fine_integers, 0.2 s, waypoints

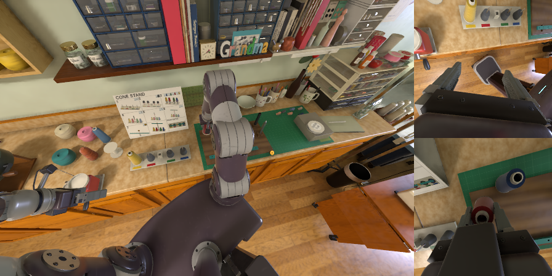R 449 -398 129, 29 -16 -94, -48 -88 0, 47. L 360 223 279, 13 -41 -90, -69 -69 22, 94. Base. Head -38 56. Camera -2 -45 826, 44 -35 -83, -62 -79 0
44852,-39755,12862,29250,-7443,4987,4678,35992,22254,27855,25725,-10094,3908,9400,0,0,0,-6672,9780

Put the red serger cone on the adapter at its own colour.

45344,-37230,13555,29560,-6569,5023,3682,35989,22224,27856,25714,-10090,3911,9400,-5,0,-1,-6669,9779
